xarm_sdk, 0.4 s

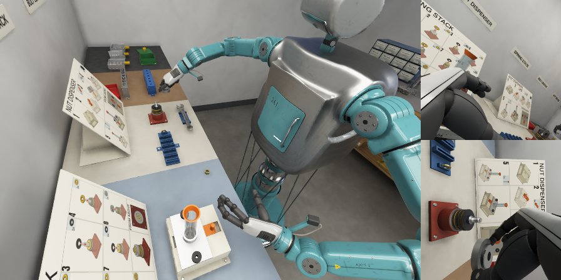R 484 -444 149, 31 -51 -80, 86 51 1, 30, tips 15 15 124, 15 76 125, 6 45 63. L 393 223 155, 3 -100 -6, -98 -2 -21, 96, tips 15 12 123, 21 -106 124, 4 -106 125. Base. Camera 617 441 641, -32 -65 -69, -93 35 10
right.set_servo_cartesian([484.3, -444.0, 148.7, 179.6, 36.7, 120.5])
right.set_gripper_position(263)
right.move_thumb(14.7, 15.3, 124.1)
right.move_index(15.2, 75.5, 125.2)
right.move_middle(6.2, 44.5, 62.9)
left.set_servo_cartesian([393.2, 223.2, 154.9, -105.4, -77.5, -162.9])
left.set_gripper_position(850)
left.move_thumb(15.1, 11.9, 123.1)
left.move_index(21.2, -105.6, 124.3)
left.move_middle(4.1, -106.2, 125.3)
base.move(0.0, 0.0, 0.0)

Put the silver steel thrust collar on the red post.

right.set_servo_cartesian([537.5, -397.6, 140.5, 180.3, 36.2, 115.8])
right.set_gripper_position(127)
right.move_thumb(15.3, 34.3, 120.4)
right.move_index(17.2, 56.6, 121.3)
right.move_middle(6.2, 44.6, 62.8)
left.set_servo_cartesian([393.5, 223.4, 155.0, -105.2, -77.5, -163.1])
